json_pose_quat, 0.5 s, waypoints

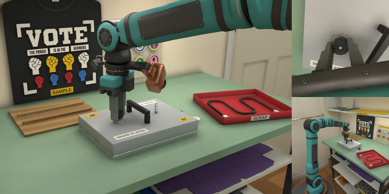R 678 177 75, 0 0 -100, 50 -87 0, 29. Camera -69 590 432, 78 -53 -34, -56 -83 2
{"arm": {"position": [0.678, 0.177, 0.075], "rotation": [0.001, -0.966, -0.259, -0.001], "gripper": 0.029}}

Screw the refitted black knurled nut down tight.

{"arm": {"position": [0.679, 0.178, 0.075], "rotation": [-0.002, -0.797, -0.604, -0.002], "gripper": 0.041}}
